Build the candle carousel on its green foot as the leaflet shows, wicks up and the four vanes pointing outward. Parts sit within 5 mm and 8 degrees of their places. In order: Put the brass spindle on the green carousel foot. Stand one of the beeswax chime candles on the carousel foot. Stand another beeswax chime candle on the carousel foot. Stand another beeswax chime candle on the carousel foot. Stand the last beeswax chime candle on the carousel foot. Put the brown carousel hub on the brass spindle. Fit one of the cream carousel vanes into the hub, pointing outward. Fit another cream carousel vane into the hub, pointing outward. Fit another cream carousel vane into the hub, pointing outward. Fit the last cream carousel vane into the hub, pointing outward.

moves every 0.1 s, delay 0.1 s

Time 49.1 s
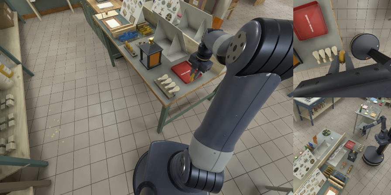C557 R571630372500600500556500417019e558533299

B540462500
B544459500
B546457499
B547455499
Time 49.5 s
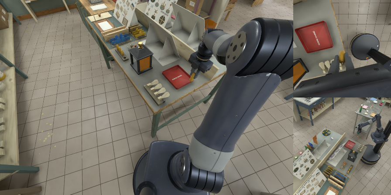C557 R571630372500600500556500417019e558533300

B549453500
B551452500
B553451500
B553450500
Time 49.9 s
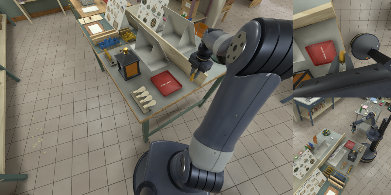C557 R571630372500600500556500417019e558533300

B553449499
B552450499
B553450500
R500499499 B553451500
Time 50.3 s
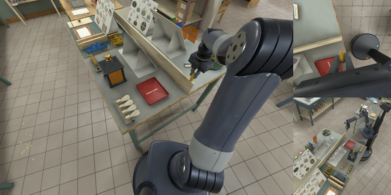C557 R571630372500600500556500417019e559533300

B551452499
B550452499
B548454500
B546456500
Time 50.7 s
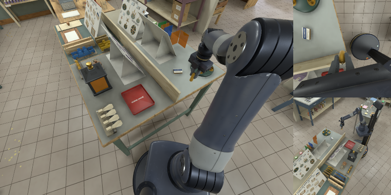C557 R571630372500600500556500417019e558533299

B545458499
B542461499
B540462500
B536465500
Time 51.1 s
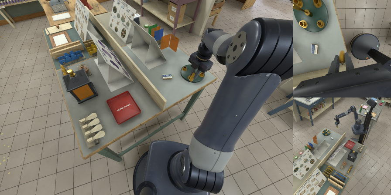C558 R571630372500600500556500417019e557533299

B534468500
B530472500
B527475500
B523479500
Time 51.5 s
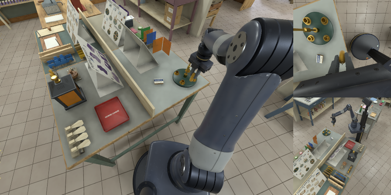C557 R571630372500600500556500417019e556533298

B519482500
B515485500
B511490499
B507493499
